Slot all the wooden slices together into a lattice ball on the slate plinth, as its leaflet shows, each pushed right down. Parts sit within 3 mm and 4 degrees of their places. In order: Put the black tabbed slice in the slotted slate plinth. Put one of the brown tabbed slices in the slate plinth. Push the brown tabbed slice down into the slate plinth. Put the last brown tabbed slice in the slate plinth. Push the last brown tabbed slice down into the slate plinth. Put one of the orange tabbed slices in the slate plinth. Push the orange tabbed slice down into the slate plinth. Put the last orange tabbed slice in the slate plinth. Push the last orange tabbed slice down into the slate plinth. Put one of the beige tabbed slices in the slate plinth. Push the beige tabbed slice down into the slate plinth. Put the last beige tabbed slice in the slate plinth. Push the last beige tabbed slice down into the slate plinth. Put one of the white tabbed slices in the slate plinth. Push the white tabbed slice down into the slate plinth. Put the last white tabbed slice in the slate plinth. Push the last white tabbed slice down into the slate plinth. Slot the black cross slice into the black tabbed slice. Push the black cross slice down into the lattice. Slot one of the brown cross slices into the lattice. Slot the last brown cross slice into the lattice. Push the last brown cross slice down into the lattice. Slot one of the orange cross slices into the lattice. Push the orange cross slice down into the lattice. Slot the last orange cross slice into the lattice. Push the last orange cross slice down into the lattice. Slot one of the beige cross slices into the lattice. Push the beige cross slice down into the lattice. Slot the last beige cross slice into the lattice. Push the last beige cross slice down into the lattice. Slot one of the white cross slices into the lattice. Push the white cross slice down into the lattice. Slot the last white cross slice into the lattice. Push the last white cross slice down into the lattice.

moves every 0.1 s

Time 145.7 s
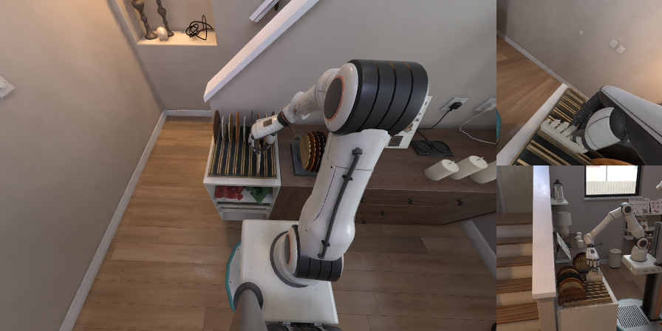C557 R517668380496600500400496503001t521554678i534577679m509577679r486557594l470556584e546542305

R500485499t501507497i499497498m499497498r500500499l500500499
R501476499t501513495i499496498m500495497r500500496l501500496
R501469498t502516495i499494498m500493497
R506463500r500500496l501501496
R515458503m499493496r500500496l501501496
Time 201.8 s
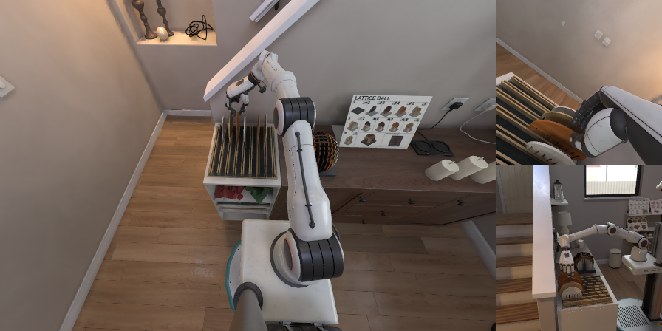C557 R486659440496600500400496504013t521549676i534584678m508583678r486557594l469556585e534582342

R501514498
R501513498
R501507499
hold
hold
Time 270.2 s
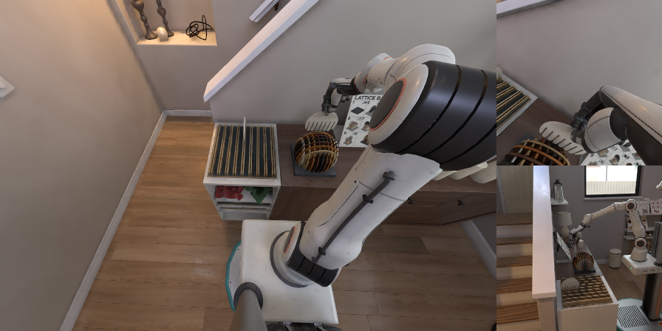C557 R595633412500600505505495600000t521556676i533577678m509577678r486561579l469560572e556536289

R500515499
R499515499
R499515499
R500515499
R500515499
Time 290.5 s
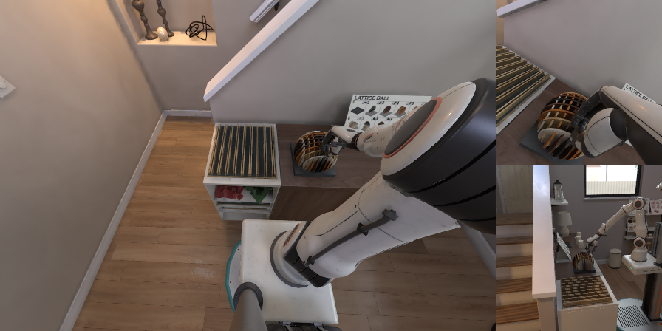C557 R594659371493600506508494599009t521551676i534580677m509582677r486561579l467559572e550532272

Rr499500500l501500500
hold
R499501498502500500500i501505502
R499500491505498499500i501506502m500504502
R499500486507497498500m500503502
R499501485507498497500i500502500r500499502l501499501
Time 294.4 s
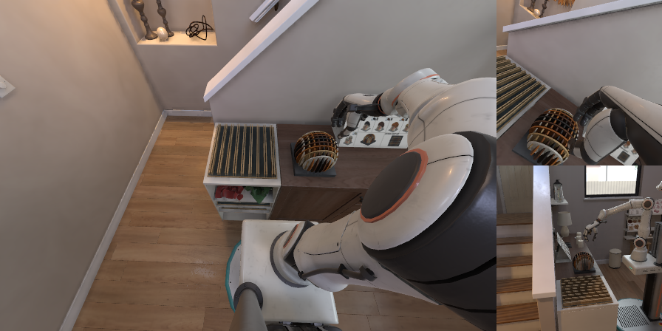C557 R593624372500600504503496600040t521536676i534597678m509597678r486557594l470555585e539531258

done
